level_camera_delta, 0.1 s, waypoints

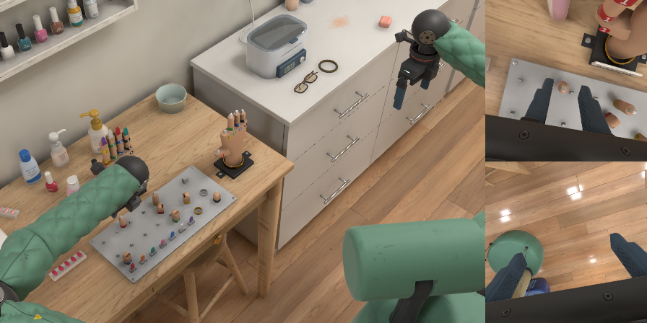R 457 1045 1207, 0 100 0, 73 0 68, 110. L -310 1237 968, -28 93 25, 65 0 76, 34. Base. Camera 1313, 1 74 68, 100 -1 0

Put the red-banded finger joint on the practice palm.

R500500500500500500500 L500509500500500500500 B500500500
